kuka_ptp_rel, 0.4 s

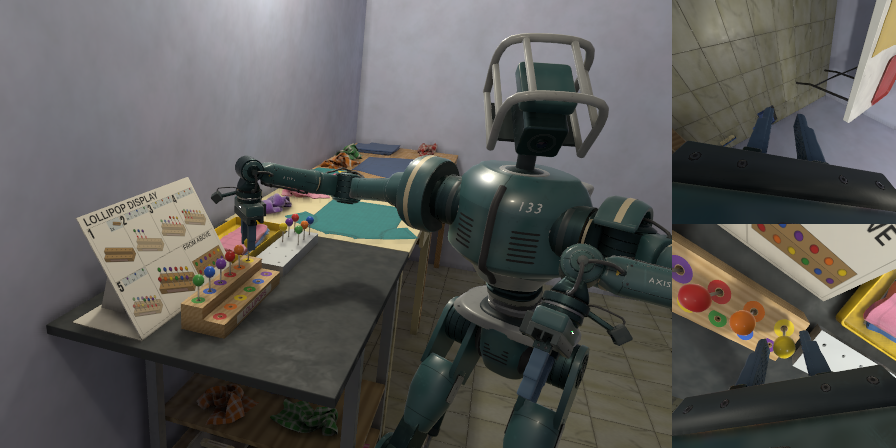R joints -50 68 66 92 -104 104 2, 249 -638 119, 0 0 -100, -35 -94 0, 40. L joints 95 65 -89 141 62 -83 -12, 409 217 182, 57 0 -82, 82 1 57, 28. Torso joints 353. Base. Camera 1122 424 659, -72 -62 -33, -67 74 7

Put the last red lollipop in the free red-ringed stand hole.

R: PTP_REL {A1 1.07, A2 -1.39, A3 9.81, A4 -0.87, A5 -2.29, A6 9.90, A7 -5.08}
L: PTP_REL {A1 0.07, A2 -0.13, A3 0.04, A4 0.06, A5 0.05, A6 -0.16, A7 0.13}
